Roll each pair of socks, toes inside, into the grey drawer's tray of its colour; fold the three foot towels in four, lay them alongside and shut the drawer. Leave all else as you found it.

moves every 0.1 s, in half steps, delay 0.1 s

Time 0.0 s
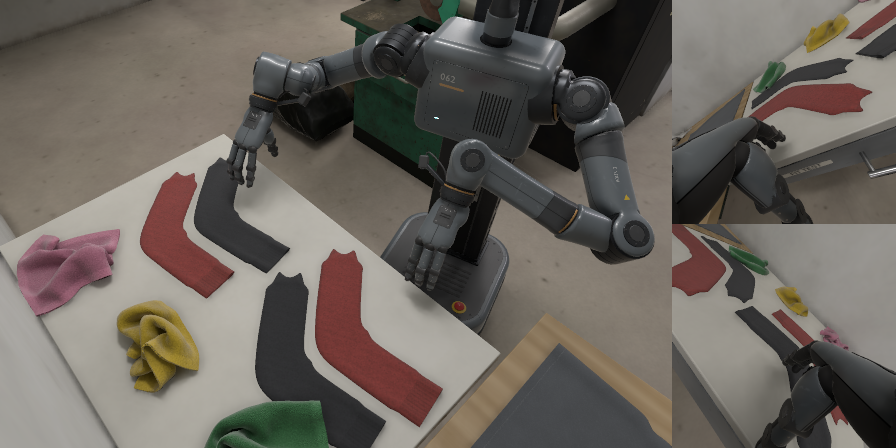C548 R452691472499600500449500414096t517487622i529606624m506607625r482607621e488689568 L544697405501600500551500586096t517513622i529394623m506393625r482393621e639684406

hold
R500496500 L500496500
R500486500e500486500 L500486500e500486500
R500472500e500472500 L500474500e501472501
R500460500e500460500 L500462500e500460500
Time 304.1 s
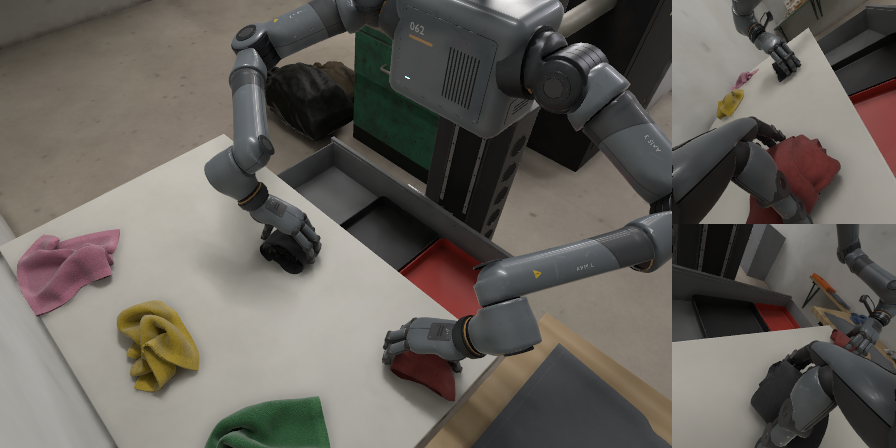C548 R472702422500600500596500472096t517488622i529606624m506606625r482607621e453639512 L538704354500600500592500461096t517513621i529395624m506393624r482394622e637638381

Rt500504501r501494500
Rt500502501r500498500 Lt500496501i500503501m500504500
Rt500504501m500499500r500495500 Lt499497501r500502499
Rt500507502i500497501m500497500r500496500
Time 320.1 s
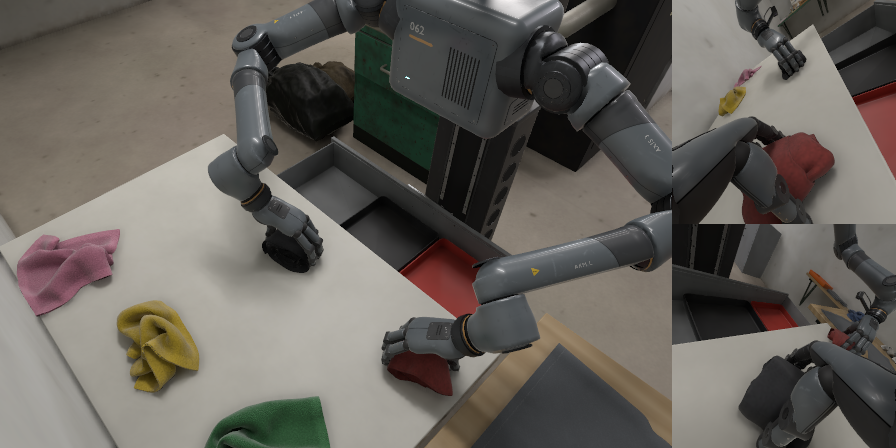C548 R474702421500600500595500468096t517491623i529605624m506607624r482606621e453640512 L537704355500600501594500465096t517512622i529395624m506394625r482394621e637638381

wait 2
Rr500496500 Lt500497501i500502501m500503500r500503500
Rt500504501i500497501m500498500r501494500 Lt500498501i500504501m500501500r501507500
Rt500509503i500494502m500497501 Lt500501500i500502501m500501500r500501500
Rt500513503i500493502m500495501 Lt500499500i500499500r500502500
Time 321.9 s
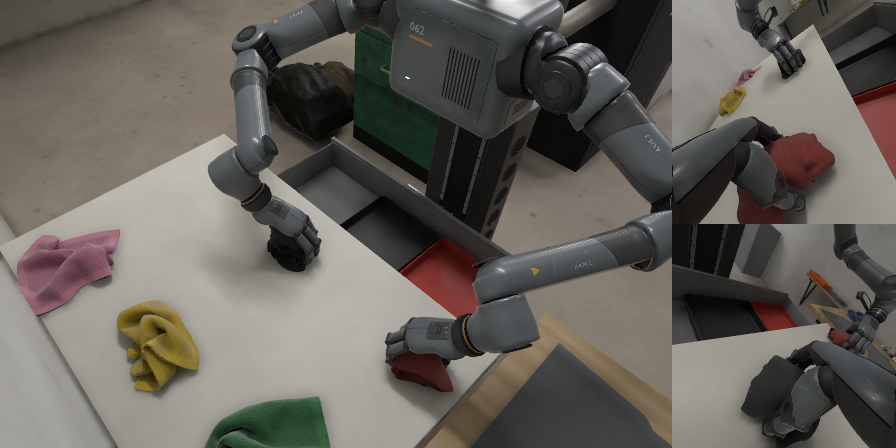C548 R474702421500600500595500468068t517509626i528591626m506594625r483593621e453640512 L537704355500600500594500465066t517491626i527410626m506406625r483407621e637638381

Rt500503499i500497500m500498500r500497500
Rt500503499i500497500m500497500 Lt500498499m500502500r500502500
Rt500504499i500496500m500496500r500496500 Lt500496499i500503500m500504500r500504500
Rt500504499i500495500m500495500r500496500 Lt500495499i500505500m500505500r500505500
Rt500505499i500495499m500495500r500495500 Lt500495499i500506500m500505500r500505500
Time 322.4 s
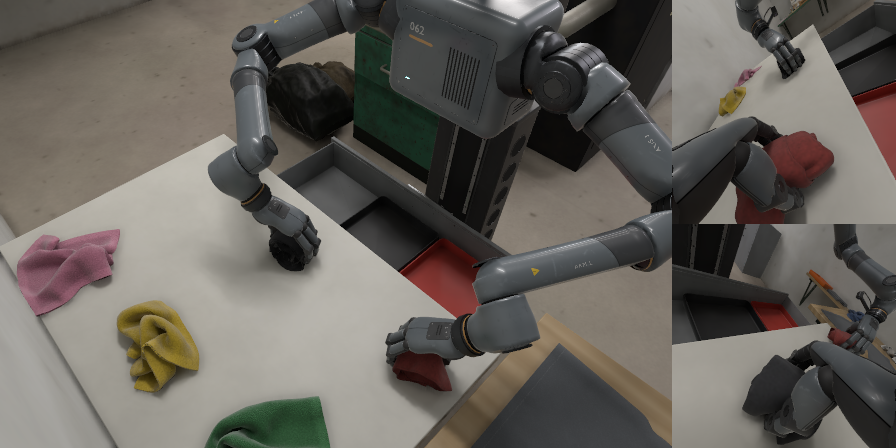C548 R474702421500600500595500468060t517513625i527587626m506591625r484589621e453640512 L537704355500600500594500465060t517487625i527412626m506409625r484411621e637638381

Rt500506499i500493499m500493500r501493500 Lt500494499i500507499m500506500r501506500
Rt500508499i499492499m500492500r501492500 Lt500492499i499508499m500508500r501508500
Rt500509498i499492499m500491499r501491500 Lt500492499i499508499m500509500r501509500
Rt500509498i499492499m500492499r501492500 Lt500491498i499508499m500509499r501509500
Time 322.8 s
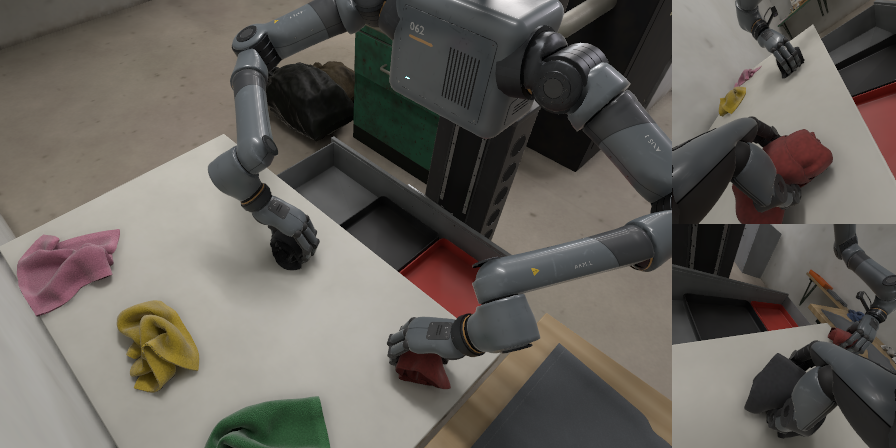C548 R474702421500600500595500468045t517519624i526579625m506583625r484581621e453640512 L537704355500600500594500465045t517480624i526421625m506417625r484419621e637638381

Rt501508498i499492499m500492499r501492500 Lt500492498i499508499m500508499r501508500
Rt501507499i499493500m500494500r501493500 Lt500492498i499507499m500507499r501507500
Rt500506500i500494500m500495500 Lt500494499i500506499m500506499r501506500
Rt500506500i500495500m500495500r500495500 Lt501494500i500505500m500505500r500505500
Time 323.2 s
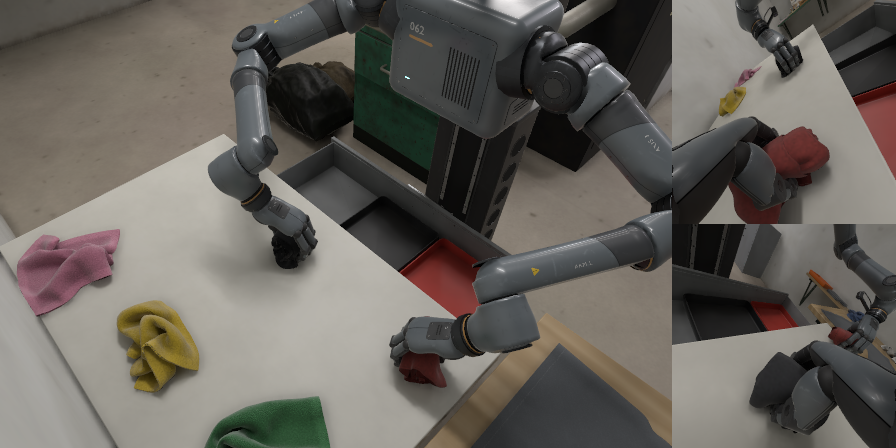C548 R474702421500600500595500468029t518527622i526571624m506574624r485572621e453640512 L537704355500600500594500465028t517472622i526429624m506426624r485428621e637638381

Rt500506499i500495499m500495500r500495500 Lt501495500i500505500m500504500r500504500
Rt501507499i500494499m500495500r500495500 Lt501495499i500505500m500504500r500503500
Rt501507499i500494499m500495500r500495500 Lt500494499i500506499m500504500r500504500
Ri500494499 Lt500494499m500504500r500504500
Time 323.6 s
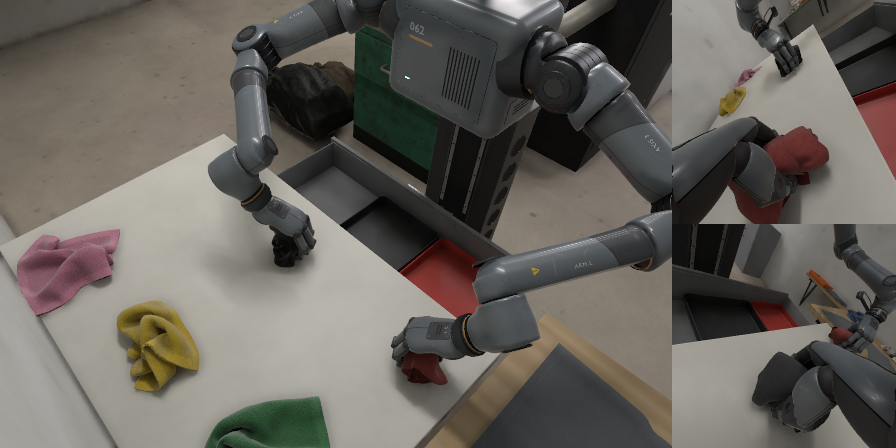C548 R474702421500600500595500468021t517531622i525567624m506569624r486567621e453640512 L537704355500600500594500465020t518468622i525433624m506431624r486433621e637638381

Rt500506498i500494499m500496499r500496500 Li500505499r500504500
Rt500507498m500496499 Lt500494499i500505499m500503500r500503500
Ri500494499r500497500 Li500506499m500503499r500503500
Lt501493498m500503499
Rr500498499 Li500506499m500503499r500503500
Rt501508499m500497500r500498499 Lm500503500
hold
Rt501508498i500494499m500497499r500498500
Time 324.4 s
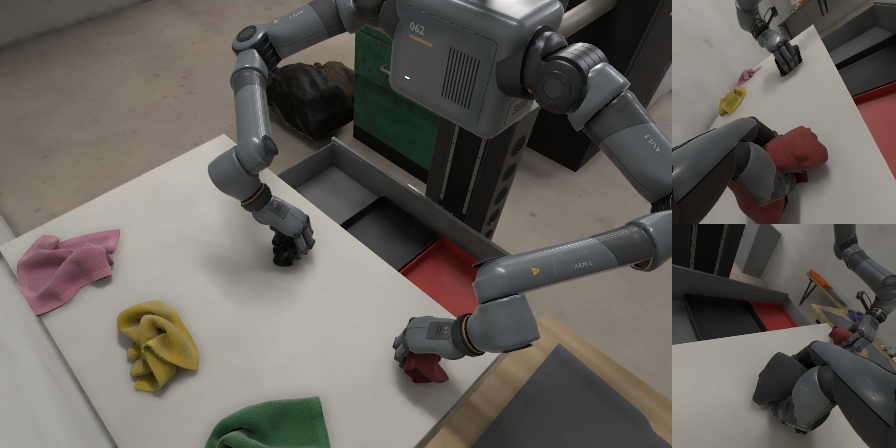C548 R474702421500600500595500468017t517532623i525565624m506566624r486563621e453640512 L537704355500600500594500465014t518466622i525436624m506436624r486438622e637638381

Rt501509498i499493499m500496499r500497500 Lt500493498m500503499r500502499
hold
Rm500496499 Lt500492498i500506498
Rt501510497i499493498m500496499r500497499
Rm500496499 L500500500
Lt501492498i500506499
hold
hold
Lr500502500
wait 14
R500494500 L500494500
R500490500 L500490500
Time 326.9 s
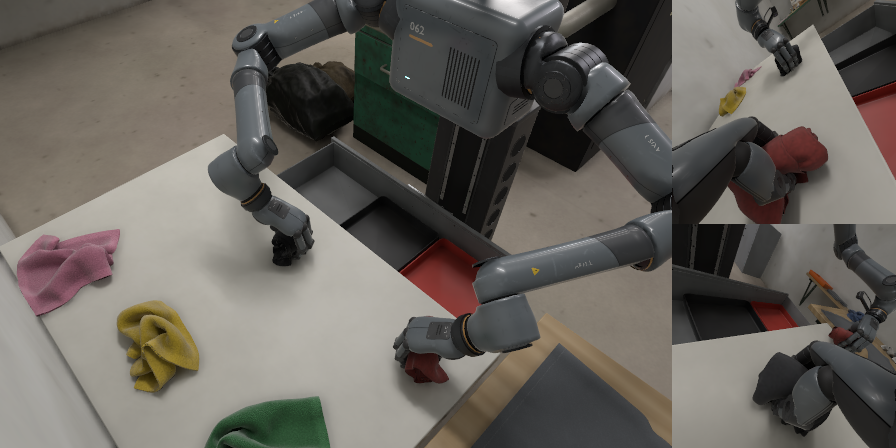C548 R474702421500600500595500468016t517532623i525564624m506564624r486561621e453640512 L537704355500600500594500465014t517467622i525437624m506436624r486440621e637638381

R500484500 L501484501
R500480503 L501480501m500503500
R500476503 L501476501
R501476501 L500474503500502500500t501491498
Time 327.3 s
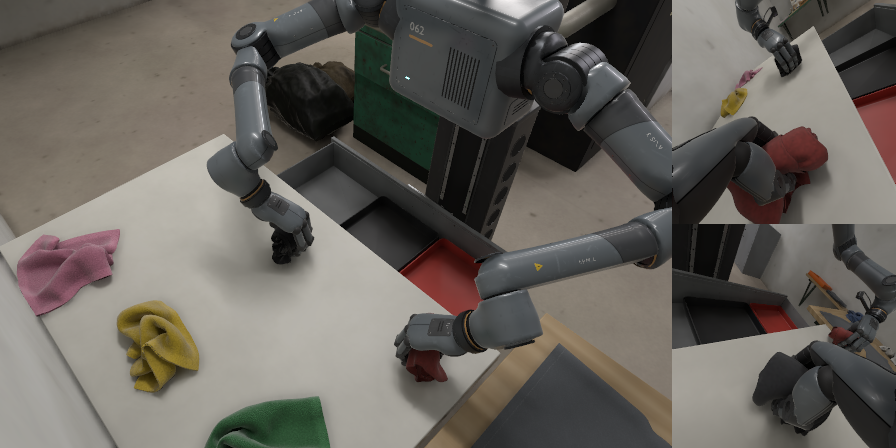C548 R474699421500600500595500468016t517532623i525564624m506564624r486561621e452639513 L538701355500600500594500465014t517467622i525437624m506436624r486440621e638636380

R501476499 L501476501m500503499
R503476500 L501478501i499507499r500502500
R509476503501502499500 L503478508500504500500i499507498
R517476508501506499500 L506476517500508500500t501490497m500504499e508480500
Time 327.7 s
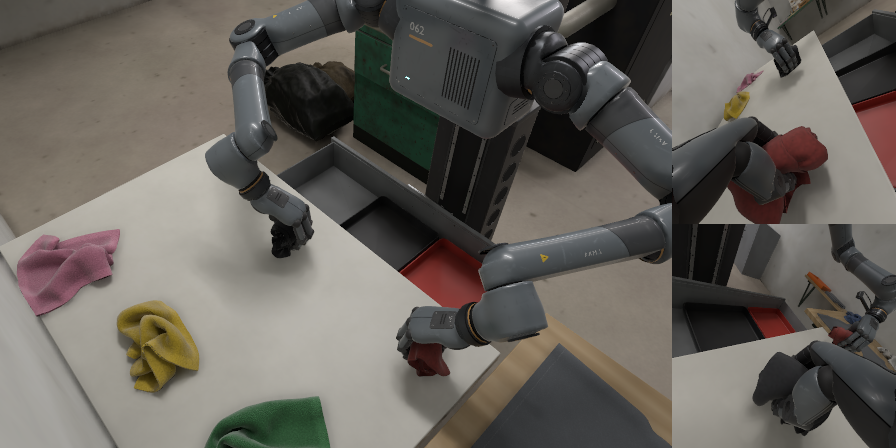C548 R474694421500600499595500468016t517532623i525564624m506564624r486561621e452637513 L538696355500600500593500464013t517467623i525437624m506437624r486440621e639634380

R529476510500512500500 L509476528500510500500r500503499e513474501
R539476511500514500500 L511476538500512500500
R543476513500516500500 L516478542500516500500
R543476513499518499500e497486527 L516480542500516500500
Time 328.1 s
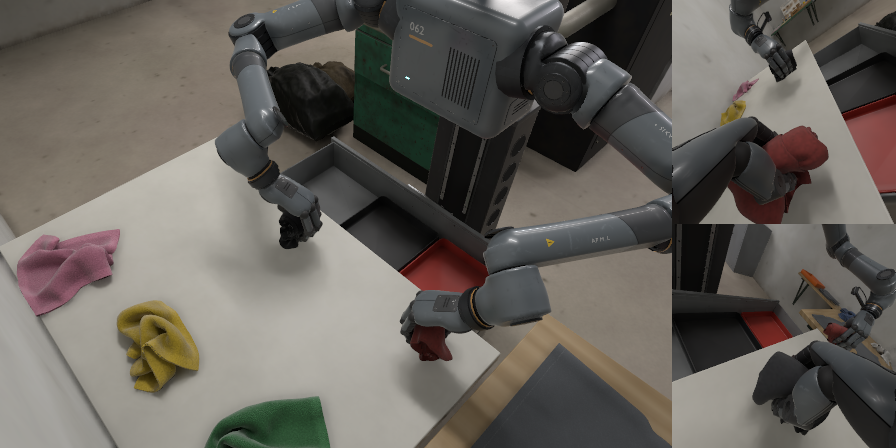C548 R480689423500600500592500461016t517532623i525564624m506564624r486561621e451635517 L539691361500600500590500457013t518467623i525437624m506438624r486441621e642629380

R539482511499516499500 L513484536500514500500
R530486509500512500500 L509488528500510500500
R517494505 L505494515501506499500
R506498503501502499500 L502498504
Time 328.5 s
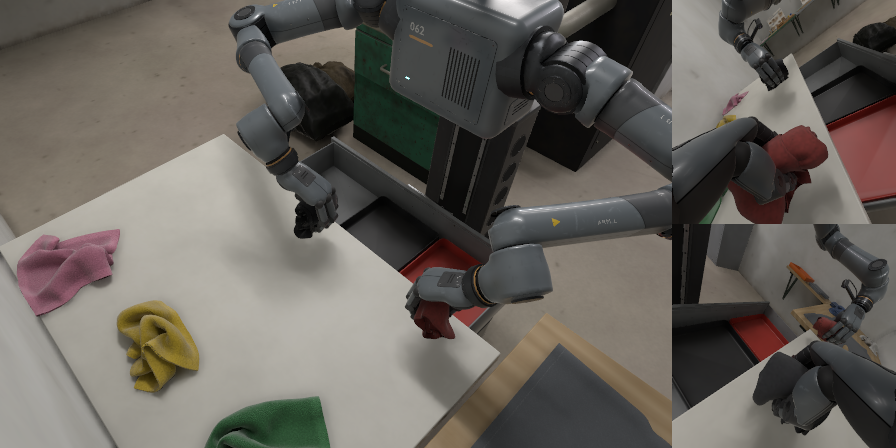C548 R488685425500600500587500451015t516532623i525564624m506564624r486561621e451633522 L542687368499600500586500448012t518467623i525437624m506438624r486441621e644625382

hold
hold
hold
hold
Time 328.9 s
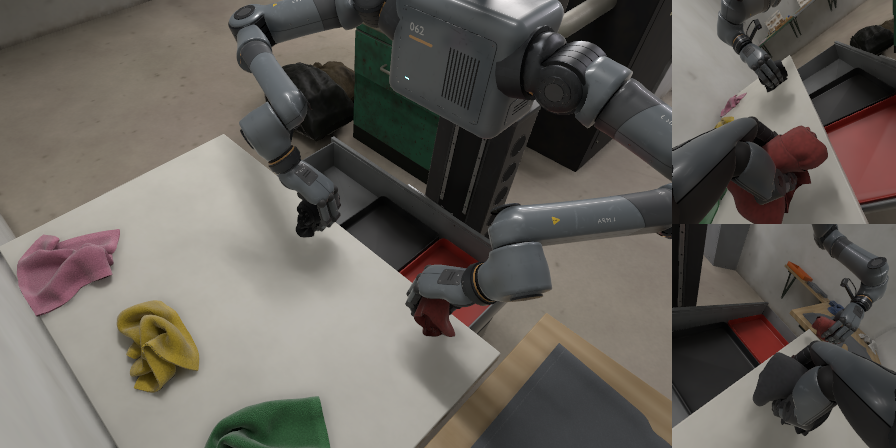C548 R489684425500600500587500450015t516532623i525564624m506564624r486561621e451633522 L542687369500600500585500448012t518467623i525437624m506438624r486441621e644625382

hold
hold
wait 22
Le500530508
Le501564520
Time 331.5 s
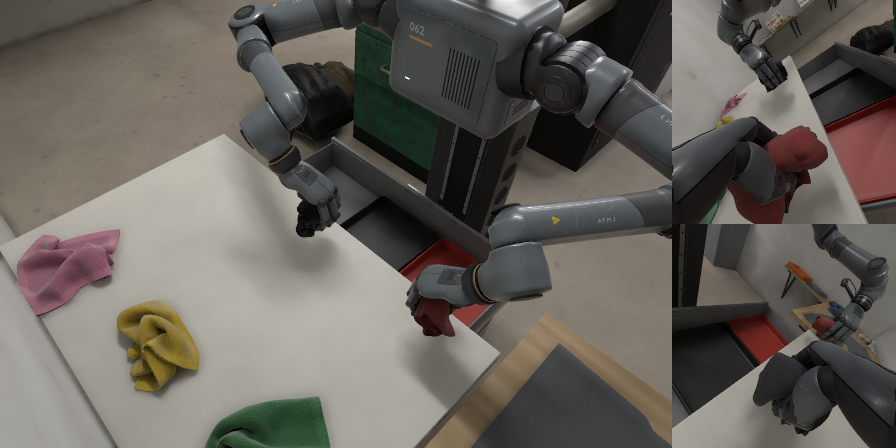C548 R489684426500600500587500450015t516532623i525564624m506564624r486561621e451633522 L543687369500600500585500448012t518467623i525437624m506438624r486441621e644625382

Le498576526
Le491576527
Le487576529
R500500500 L500498500e483574530
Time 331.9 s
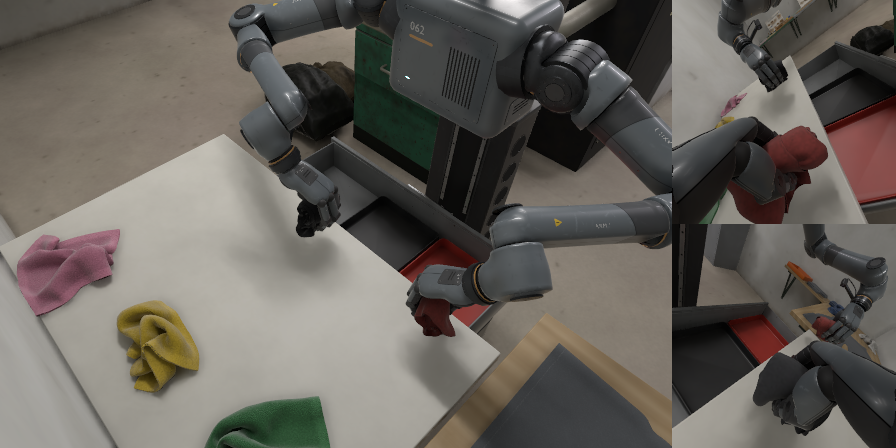C548 R489684426500600500587500450015t516532623i525564624m506564624r486561621e451632522 L542687369500600501585500447012t518467623i525437624m506438624r486441621e644640387

L500498500e476572532
Le470570535
L500500500e466566534
R510504504499502501500 L505504510499506499500e473554532
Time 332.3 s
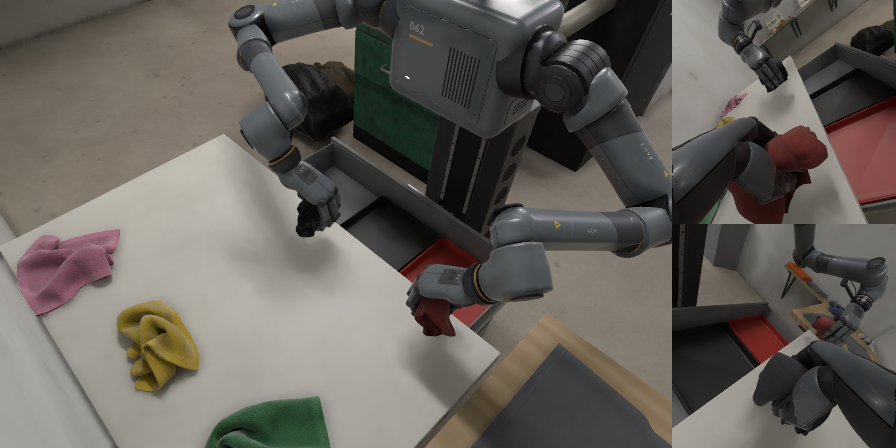C548 R489684425500600500587500450015t516532623i525564624m506564624r486561621e451633522 L542687369500600501585500447012t518467623i525437624m506438624r486441621e639655393

R523508511500506500500 L508508524500516500500e491524519
R536512520500510500500 L514512541500526500500
R548514525500512500500 L520514552500534500500
R556516528500512500500 L523518557499534499500
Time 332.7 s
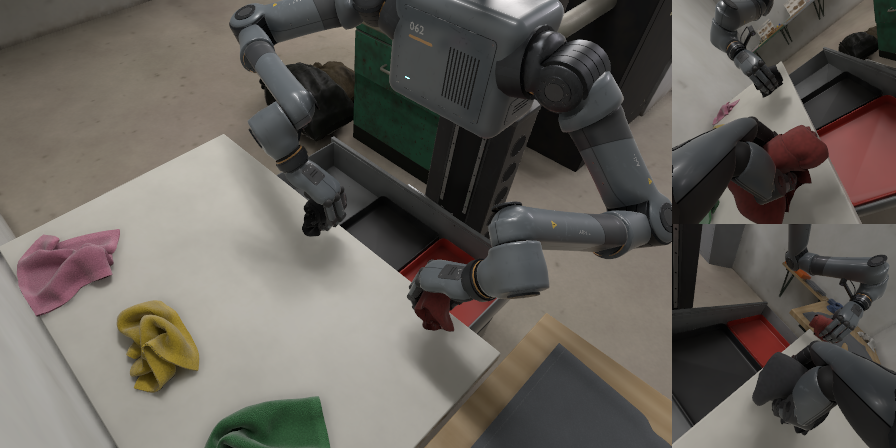C548 R493686428500600500585500447015t516532623i525563624m506564624r486561621e451633524 L544688374500600500579500438012t518466623i525437624m506438624r486441621e636662398

R558518529499512499500 L522520559499532499500
R556520528499512499500 L523520557500524500500
R553520525500510500500 L524518550503514500500
R550516522500510500500 L524516544501506499500
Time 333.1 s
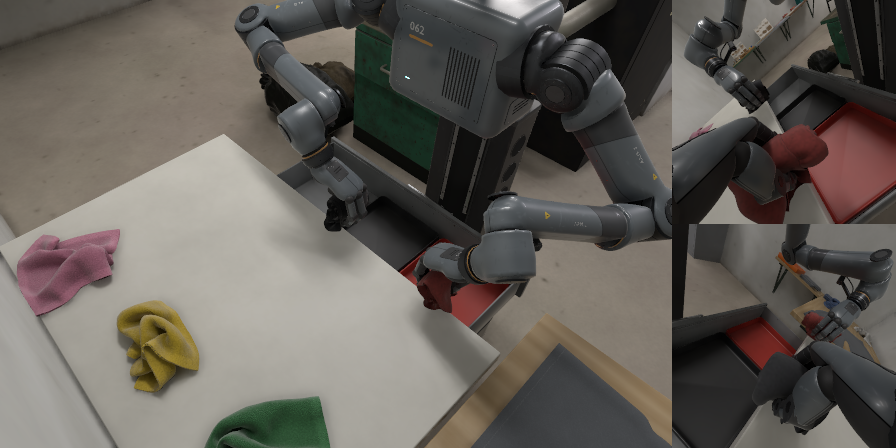C548 R505690433500600500580500439015t516532623i525563624m506564624r486561621e453636530 L549692386500600499563500422012t518466622i525438624m506438624r486442621e640661402

R552514521500508500500 L526514543
R549512518500506500500e532560516 L524512536500502500500
R542510514499504499500e573612530 L519510529
R534506510497504500500e630656537 L516510526
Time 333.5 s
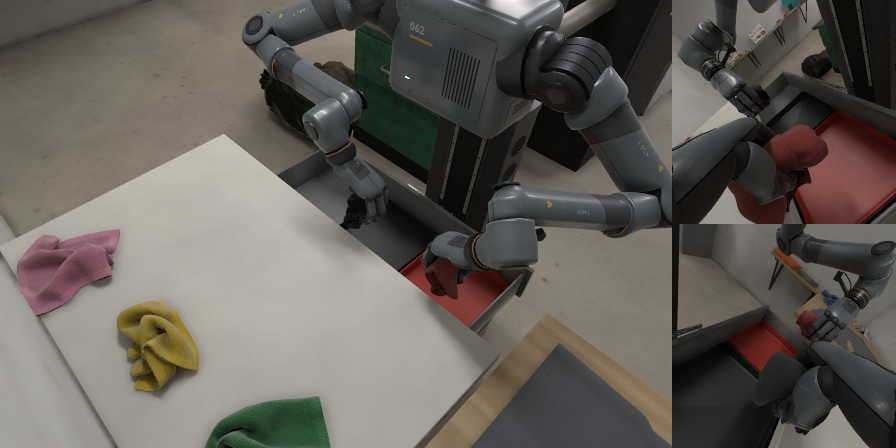C548 R516694438500600500576500435015t516532622i525563624m506564624r486561621e457645532 L554696395500600500560500420012t519466622i525438624m506438624r486442621e646660408

R524506509499506501500e644638531 L513510521e502520545
R516508509501506501500e615586517 L513508515e474556572
R513510507501504501500r500498500e580550509 L509510508e442582597
R513510507e565536506 L506510505499500499500e402594622
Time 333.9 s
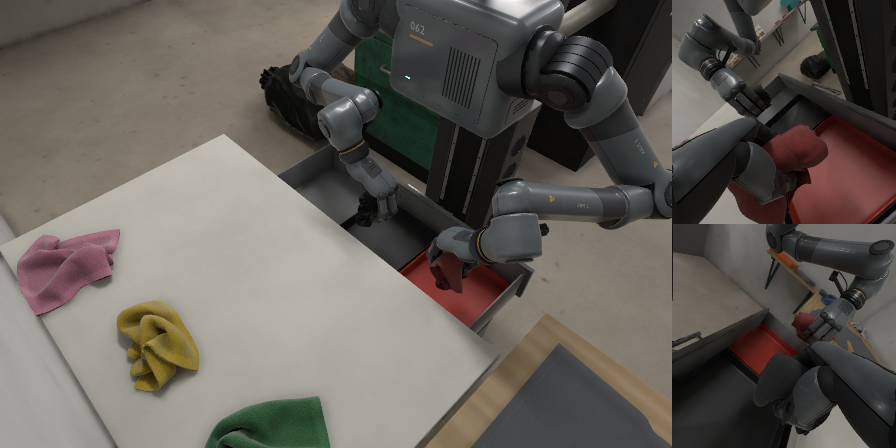C548 R521696440500600499573499432015t516532622i525563624m506564624r486561621e483671539 L558698400500600500560500420012t519466622i525438624m506438624r486442621e646665419

R514510508500502500500e562530506 L507512512500500497500e385578626
R517516508500504500500e554522509 L511516518e432536587
R519524506e534510513 L512524517e500500533
R517534505e520502516 L512534511500502500500e540482501
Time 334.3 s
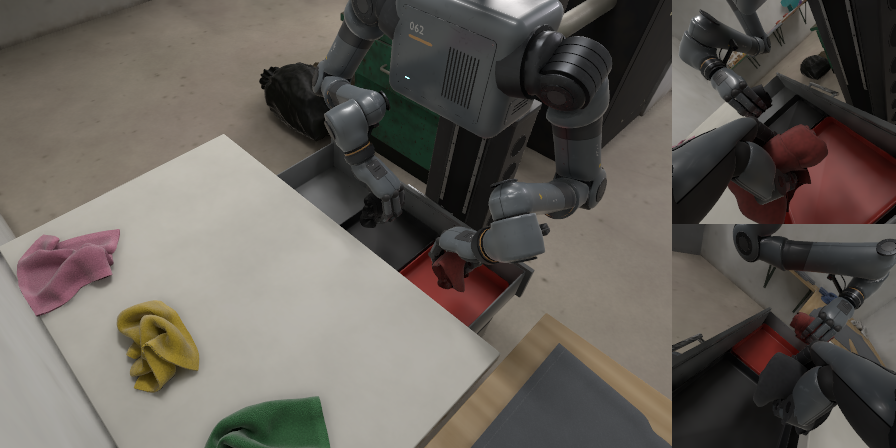C548 R524699442501600500572499430015t516532622i525563624m506564624r486560622e497677541 L559701403500600500560500420012t519466622i525438624m506438624r486442621e628680442

R513542504500502503500 L510542507500504500500e548476490
R511548505 L509546505e545476487
R509550505 L504548507500504500500e540476483
R509550505 L506550505500504500500e533480485
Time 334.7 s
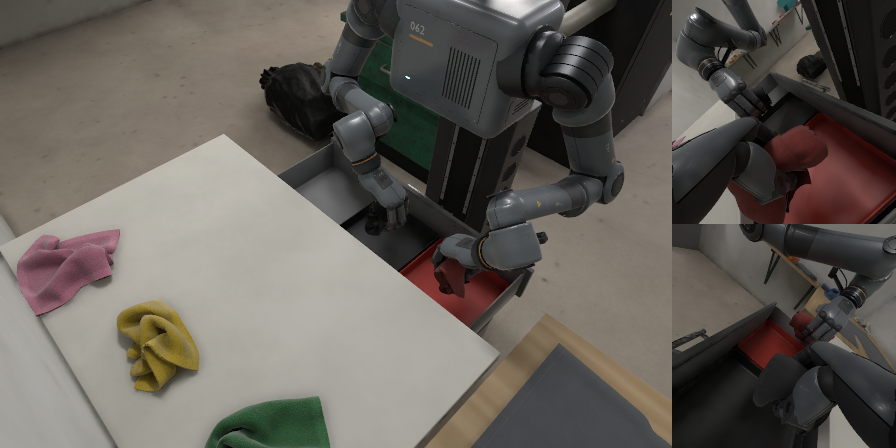C548 R527708443499600500571501429015t516532622i525563624m506564624r486560622e501677544 L562709405500600500559500419012t519466622i525438624m506438624r486442621e637675441

R509548503499502499500 L506550503500504500500e520488494
R507544504 L504546504
R506540505 L503538506500502500500
R503534506 L502532507
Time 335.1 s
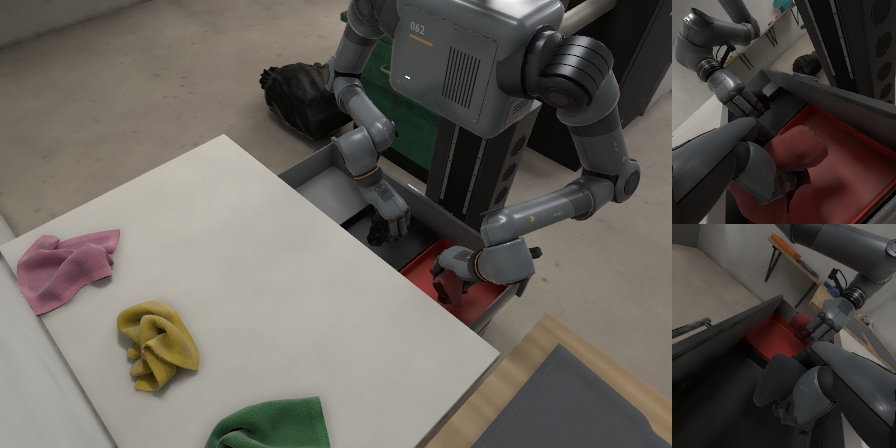C548 R529718444500600500570500429015t516532622i525563624m506564624r486560622e503677547 L563720406500600500557500418012t519466622i525438624m506438624r486442621e641672439

R499528507 L502528507
R495524509 L497524509
R492524512 L492524512
R489522512 L488522510
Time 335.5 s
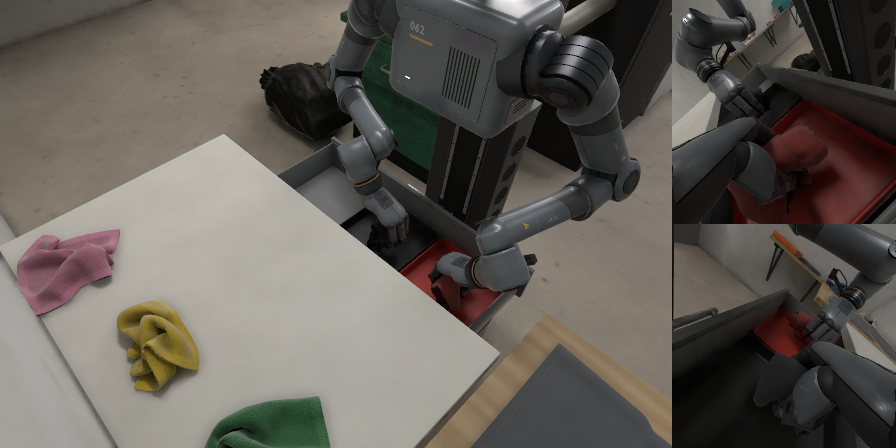C548 R529725445500600500570500429015t516532622i525563624m506564624r486560622e504676549 L563727407500600500557500418012t519466622i525438624m506438624r486442621e641672440

R489518512 L488518510
R490512510 L490512507499500501500
R492508506 L493508507
R496504502
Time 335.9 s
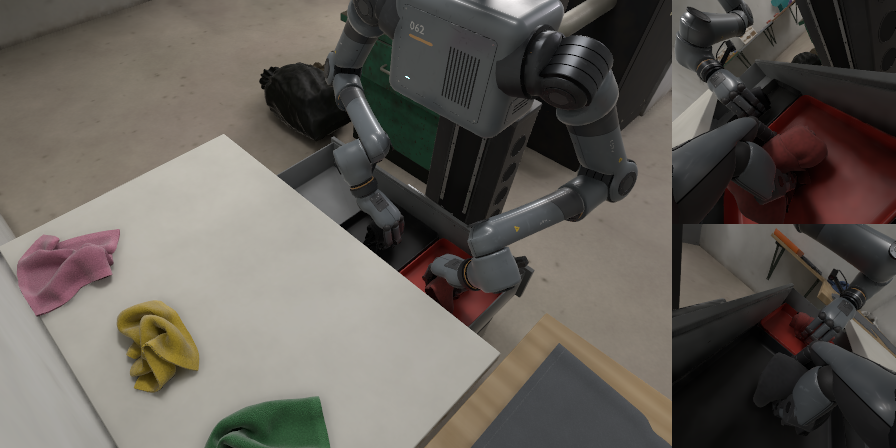C548 R527729448500600500570500429015t516532622i525563624m506564624r486560622e503675551 L561731409500600500557500418012t519466622i525438624m506438624r486442621e640673440

L499500501
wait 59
Lt499492498m500502499
Lt499493498i500505499
R500502500t502509498 L500502500r500501500
Rt502505499i500497499m500499499r500501499 Lt499498500i500502500m500499500r500497500
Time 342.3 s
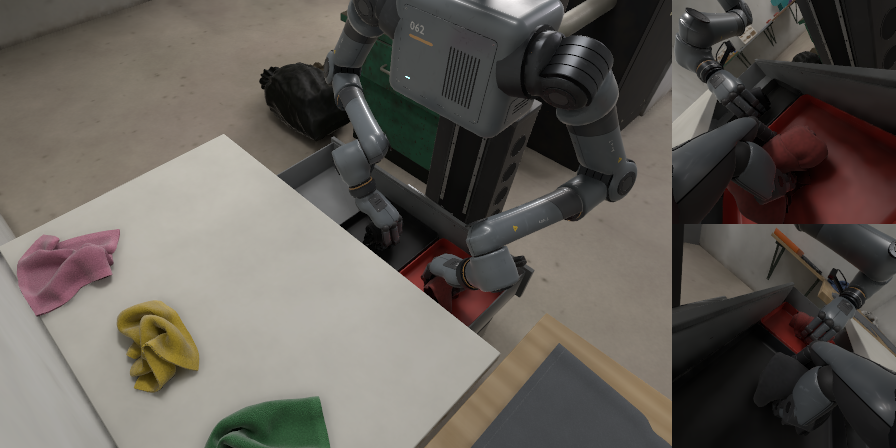C548 R526729448500600500570500429015t516532622i525563624m506564624r486560622e503675551 L560731410500600500557500418012t518466623i525438624m506438624r486442621e640673440

Rt501498501i500501500m500501500r500505499 Lt499504501i500498500m500497500r499493500
Rt501496501i500503500m500503500r499506499 Lt498506501i500497500m500496500r499492500
Rt501496500i500503500r500505500 Lt499505500i500497500m500496500r499494500
Rt501497500r500503500 Lt499504500i500498500
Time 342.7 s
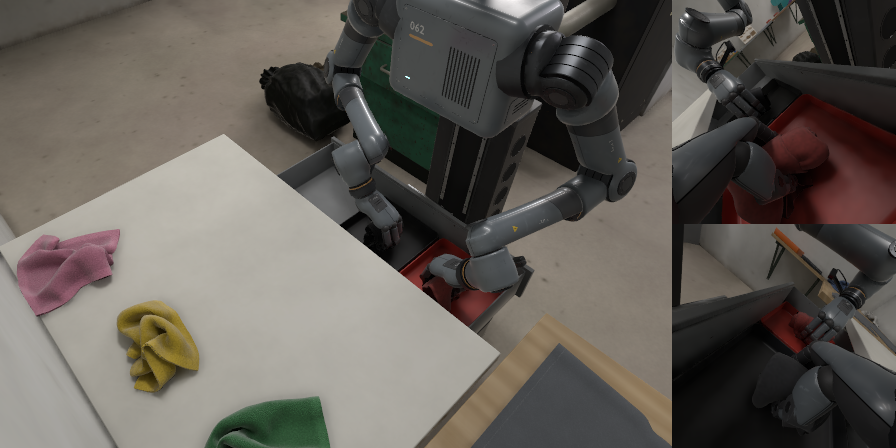C548 R526730448500600500570500429021t516529624i525565625m506566625r486564621e503675551 L560731410500600500557500418019t518471624i525435625m506435624r486436621e640673440

Rt501495500i500504500m500504500r500504500 Lt499505500i500496500m500497500r500497500
R500502500t500495500i500505500m500505500r500504500 Lt499506500i500495500m500497500r500496500
Rt500496500 Li500497500
Ri500501500m500501500r500501500 L500502500t500501500
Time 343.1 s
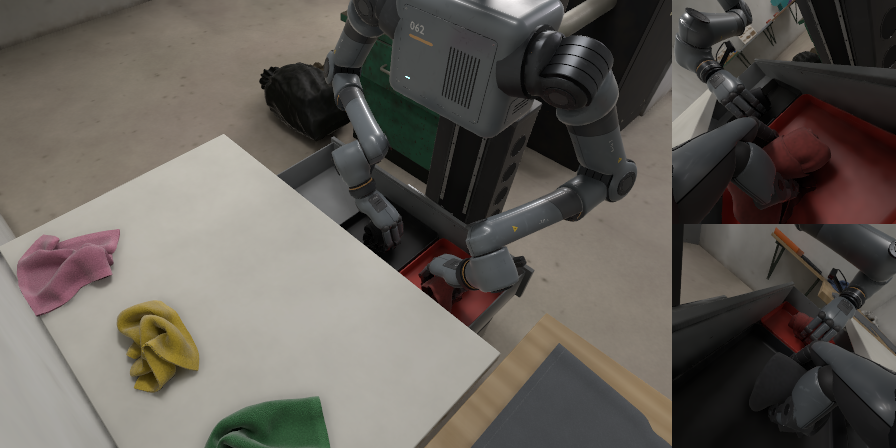C548 R526730448500600500570500429031t517523624i526570625m506570625r485569621e503675551 L560731410500600500557500418029t516477624i526430625m506431625r485431621e640673440

Rt500496500i500502500m500502500r500503500 Lt501502500i500497500m500496500r500496500
Rt500498500 L500500500
Rt500499500 Li500498500
Rt500501500
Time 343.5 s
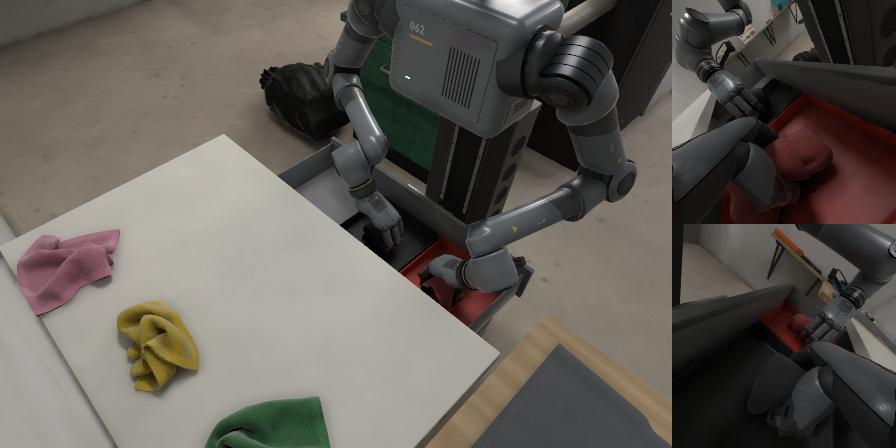C548 R526730448500600499570500429038t517519624i526573625m506573625r485572621e503675551 L560732410500600500557500417036t517480624i526427625m506427625r485427621e640673440

Rt500498500i500503500m500503500r500504500 Lt500503500i500497500m500496500r500497500
hold
Rm500503500
Ri500501500 Lm500499500
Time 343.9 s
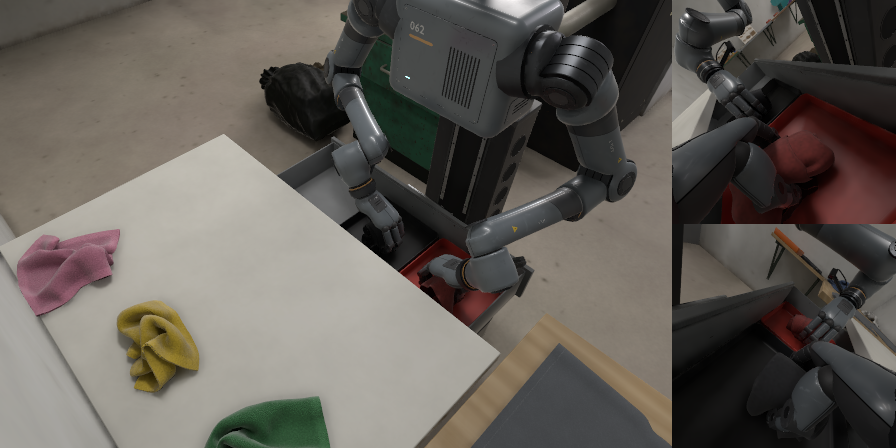C548 R526730448500600499570500429042t517517624i526576625m506576625r485576621e503675551 L560732410500600500557500417042t517482624i526424625m506423625r485424621e640673440

Rt500496500i500504500m500504500r500503500 Lt500504500i500497500m500497500r500497500
Rr500503500 Li500496500r500496500
hold
hold
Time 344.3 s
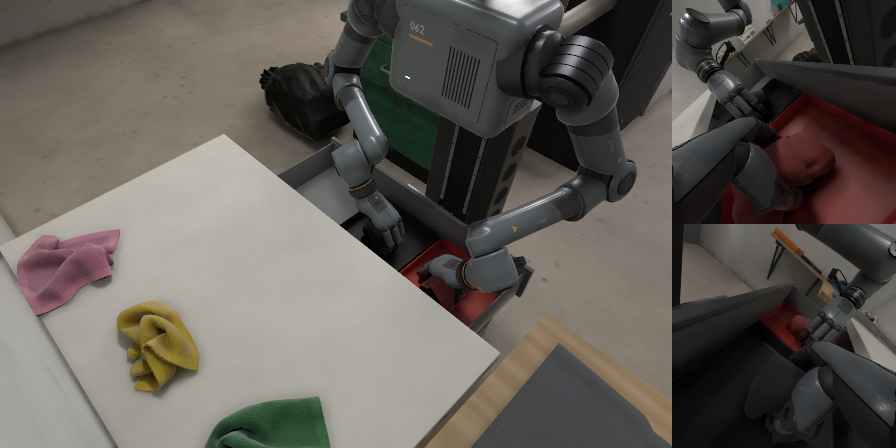C548 R526730448500600499570500429049t517514624i527579625m506580625r485579621e503675551 L560732410500600500557500417049t517486624i526421625m506421625r485421621e640673440

Rt500497500i500503500m500503500r500504500 Lt500503500i500497500m500497500r500497500
Rt500497500i500503500 Lt500504500i500497500m500496500r500497500
Lt500503500m500497500
hold
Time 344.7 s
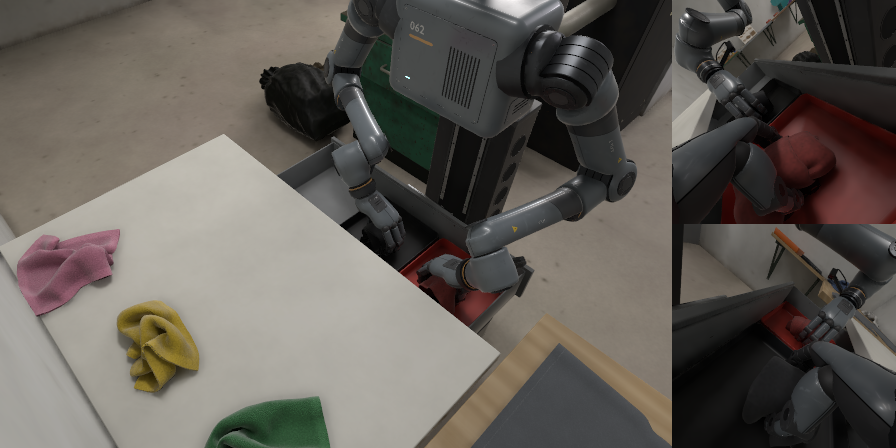C548 R526730448500600499570500429055t517511624i527582625m506583625r484583621e503675551 L560732410500600500557500418055t517489624i527418625m506417625r484418621e640673440

Rt500496500i500504500m500504500r500503500 Lt500503500i500496500m500497500r500496500
Rr500504500 Lt500504500m500496500
Lm500497500
hold
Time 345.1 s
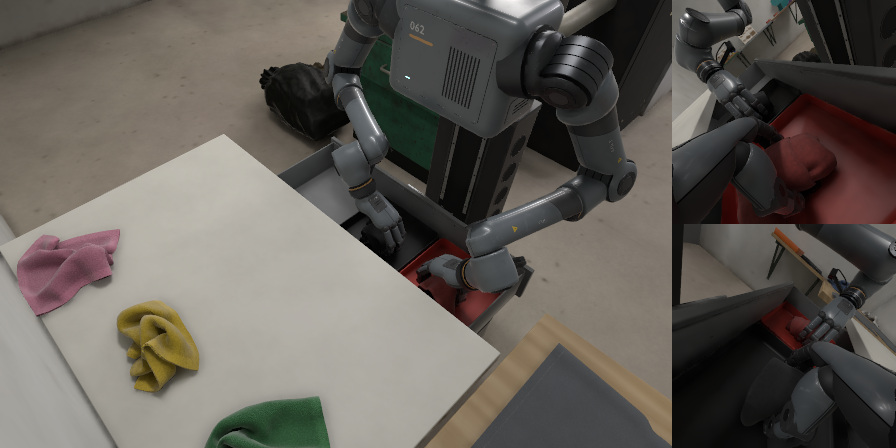C548 R526730448500600500570500429062t517508624i527586625m506586625r484586621e503675551 L560732410500600500557500418062t517492624i527414625m506414625r484414621e640673440

Rt500496500i500504500m500504500r500504500 Lt500504500i500496500m500496500r500496500
hold
hold
hold
Rt500496500i500503500m500503500r500503500 Lt500504500i500497500m500497500r500496500
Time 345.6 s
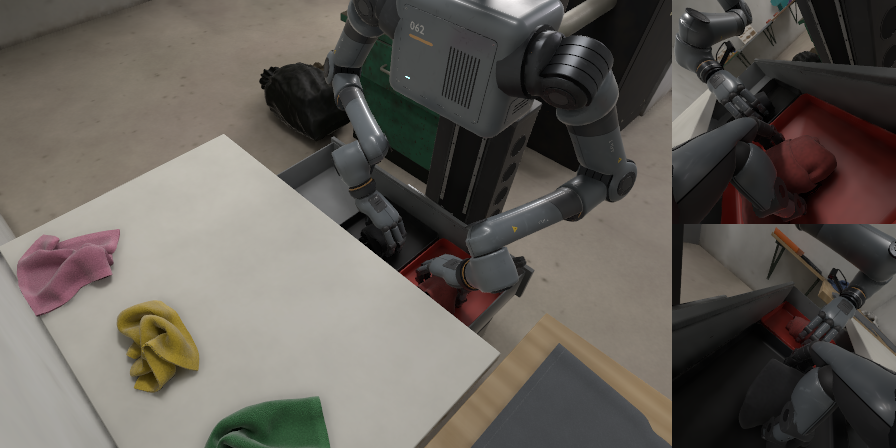C548 R526730448500600500570500429070t517504624i527590625m506590625r484590621e503675551 L560732410500600500557500418070t517496624i527410625m506410625r484410621e640673440

Rm500503500 Lm500497500
hold
Ri500501500
Rt500497500i500504500m500504500r500504500 Lt500503500i500496500m500496500r500497500
Rt500497500
hold
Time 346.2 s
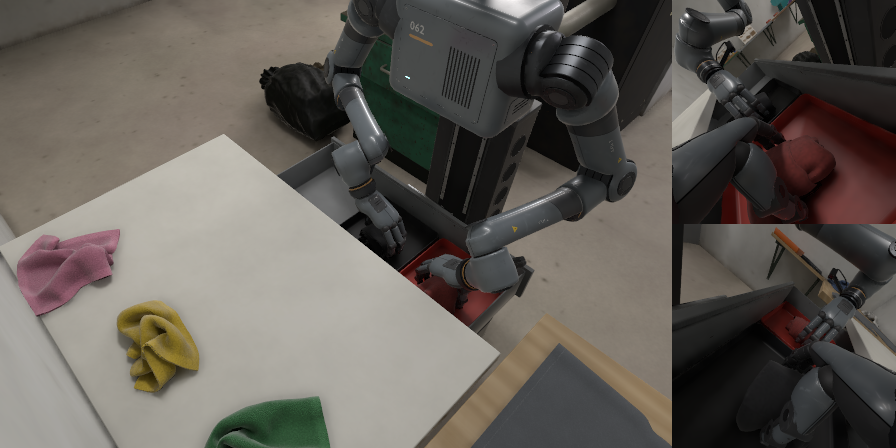C548 R526730448500600499570500429077t516500624i528593625m506593625r483594621e503675551 L560732410500600500557500418077t516500624i528407625m506407625r483406621e640673440

hold
Rt500496500i500504500m500504500r500504500 Lt500504500i500497500m500496500r500496500
hold
hold
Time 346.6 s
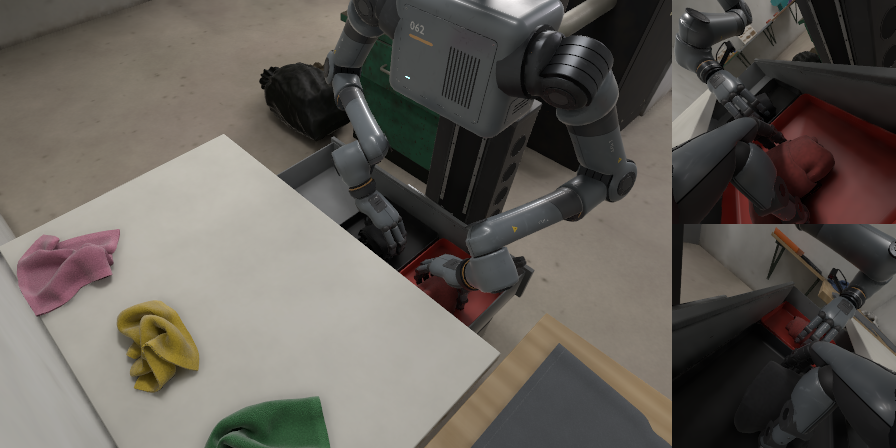C548 R526730448500600499570500429087t516495624i528598625m506598625r483598621e503675551 L560732410500600500557500418086t516505624i528402625m506402625r483402621e640673440

Li500499500
Rt501497500i500503500m500503500r500503500 Lt501503500i500496500m500497500r500496500
Rm500503500 Lm500497500
hold
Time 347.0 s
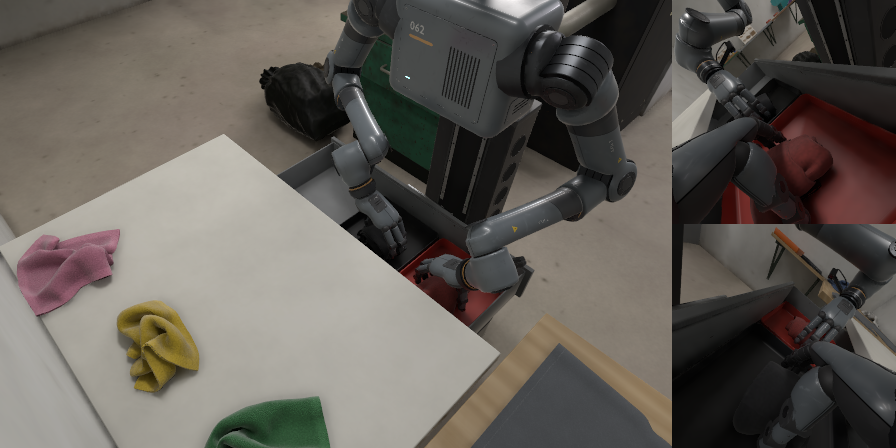C548 R526730448500600500570500429093t517492623i529602625m506601625r483601621e503675551 L560732410500600500557500418093t517508623i529399625m506399625r483398622e640673440

Rt500499500
hold
hold
Rt500498499i500502499m500503500r500503500 Lt500503499i500497499m500496500r500497500
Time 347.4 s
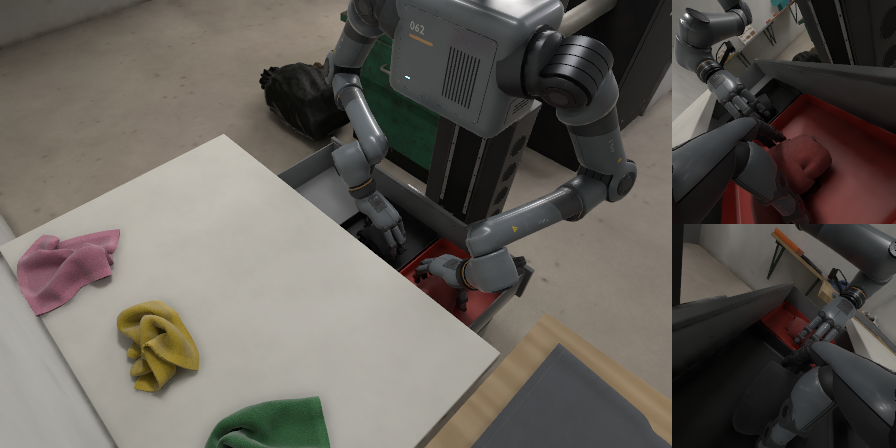C548 R526730448500600499570500429096t517490623i529603625m506603625r482603621e503675551 L560732410500600500557500418096t517509623i529397624m506397625r482397622e640673440

Rt500497499i500503499m500504500r500504500
hold
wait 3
Rt500497498i500503498m500503498r500503498 Lt500504499i500497499m500497499r500497498
Lm500497498
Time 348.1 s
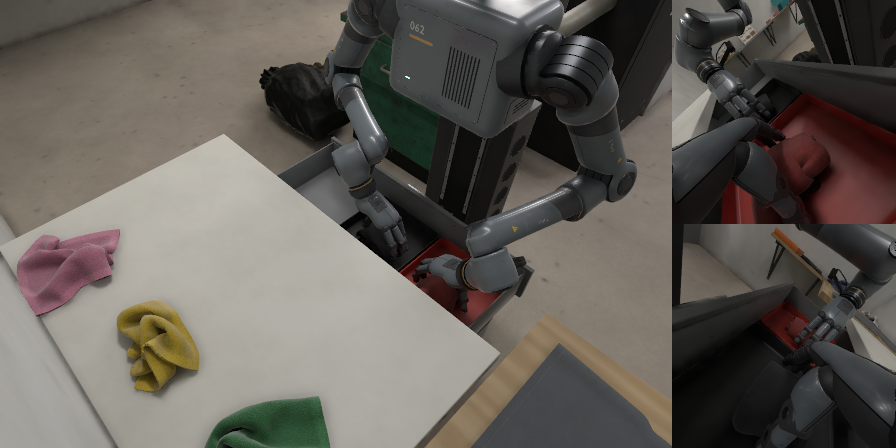C548 R526730448500600499570500429096t517487622i529606624m506606625r482607621e503675551 L560732410500600500557500418096t517512622i529394624m506394625r482394621e640673440

hold
Rr500501500 Lt500501499i500499499
Rt500499500 Lm500499500
hold
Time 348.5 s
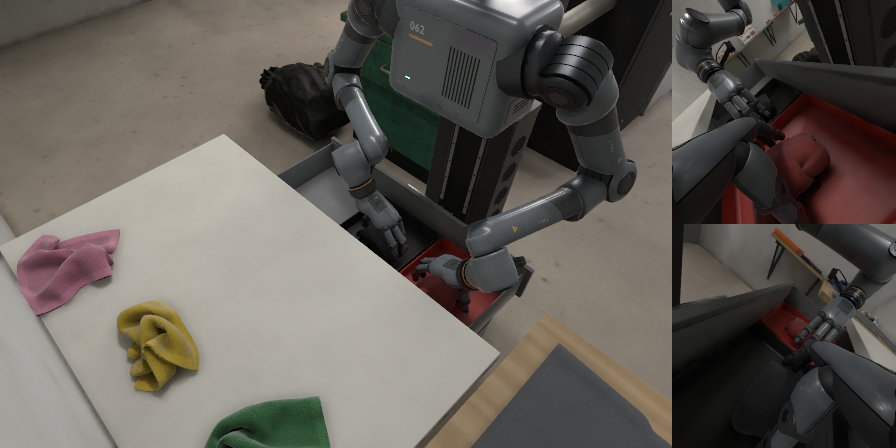C548 R526730448500600499570500429096t517485620i529605624m506609623r482610619e503675551 L560732410500600500557500417096t517516621i529392623m506391623r482391620e640673440

Rt500498499i501506497m500502499r500501499 Lt500502499i500496498m500498500r500498499
L500498500m500499499
R500496500t500497499i501507497m500503499r500503498 L500496500t500503498i501494496m500497498r500497498
Rt500498499m500502499 L500496500i501494497r500498499
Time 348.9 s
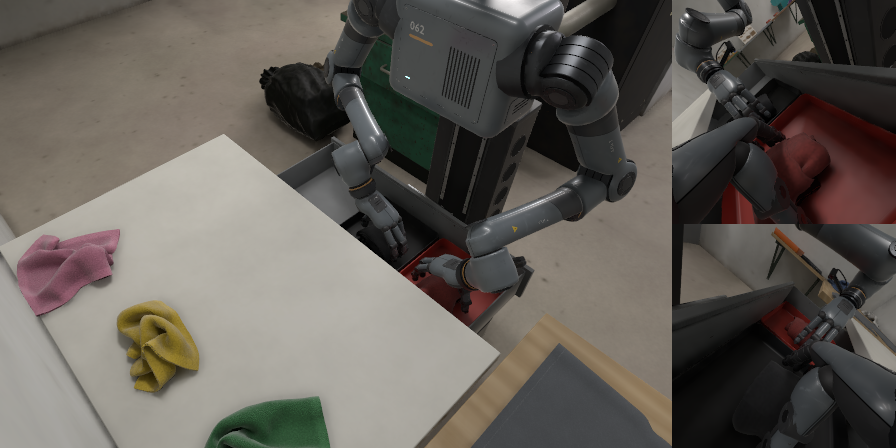C548 R526730448500600500570500429096t517483620i529606623m506611622r482610619e503675551 L560731410500600500557500417096t517516620i529394623m506389623r482389619e640673440

R499492501 L500492500t500502499
R499482501 L500482500
R500472500i500503498 L500472500
R500470500e503502500 L501470501e500502503
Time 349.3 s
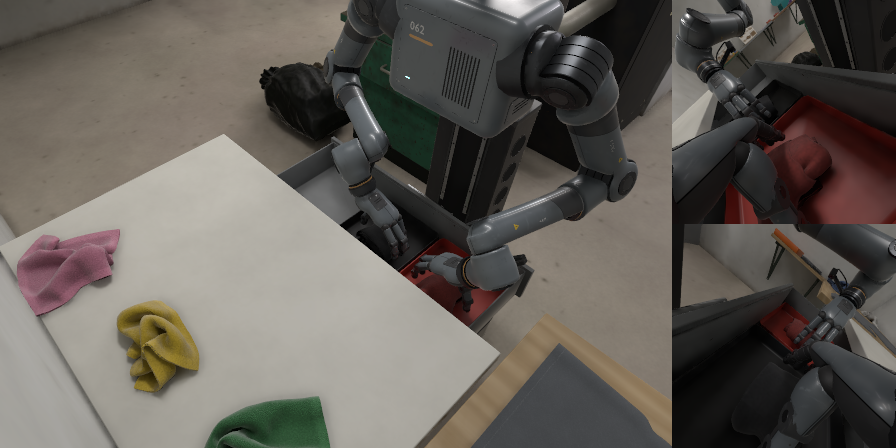C548 R526728448500600499570500429096t517482619i529609622m506613621r481613618e503674552 L560729410500600500557500418096t517519619i529392623m506387621r481387618e641673440

R500470500 L500470500e499502504
R500472500 L500470500
R500470500 L500470500
R500470500 L500472500
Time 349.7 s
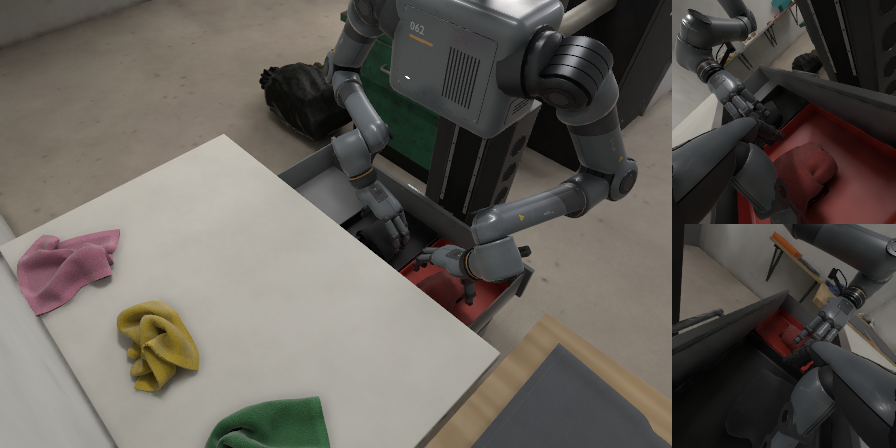C548 R526721448500600499570500429096t517482619i529608623m506613621r481613618e503674552 L560723410500600500556500417096t517519619i529392623m506387621r481387618e641673441

R500470500 L500472500
R500472500 L499470501
R500476500 L500476500
L500488500
